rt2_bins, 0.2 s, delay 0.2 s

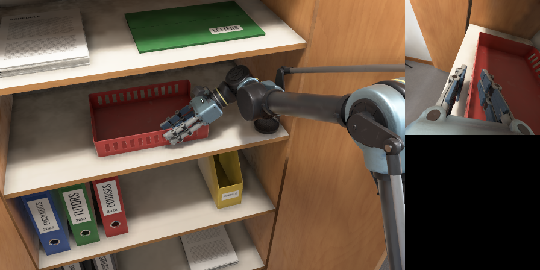R 998 303 893, 1 85 -52, 100 -1 0, 35. Camera 107 487 1638, 73 -23 -64, -30 -95 0

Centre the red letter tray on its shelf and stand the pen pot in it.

0 127 132 142 139 128 128 151
